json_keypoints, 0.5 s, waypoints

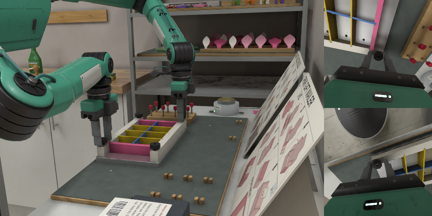R 334 63 897, 0 1 -100, 17 99 1, 37. L 492 339 897, 0 0 -100, -5 100 0, 37. Base. Camera 800 -799 1231, -31 92 -25, 95 31 -4
{"right": {"points": [333.7, 61.8, 1016.6, 329.2, 34.8, 896.3, 338.7, 90.9, 896.8]}, "left": {"points": [492.2, 339.2, 1017.4, 490.5, 367.7, 897.4, 493.3, 310.9, 897.3]}, "base": [0.0, 0.0, 0.000]}

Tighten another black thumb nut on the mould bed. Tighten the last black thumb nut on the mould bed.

{"right": {"points": [333.3, 60.8, 1017.0, 355.1, 43.1, 896.9, 311.3, 79.5, 897.1]}, "left": {"points": [492.2, 339.0, 1017.8, 466.7, 352.1, 897.8, 517.3, 325.9, 897.7]}, "base": [0.0, 0.1, 0.000]}
